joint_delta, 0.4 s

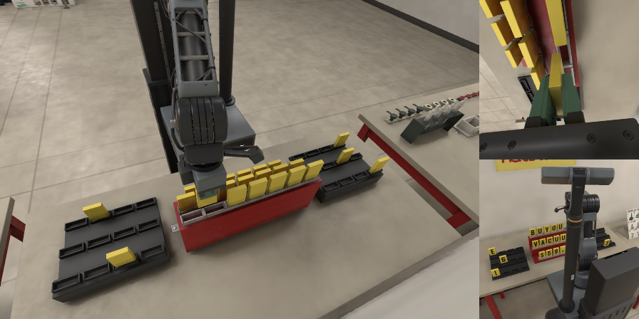R joints 13 9 104 0 67 -101, 460 -96 233, 0 -1 -100, 100 -3 0, 11. Torso joints 473. Base. Camera 730 -173 658, -57 32 -76, 42 91 6

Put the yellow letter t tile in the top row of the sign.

R479513486503499520489
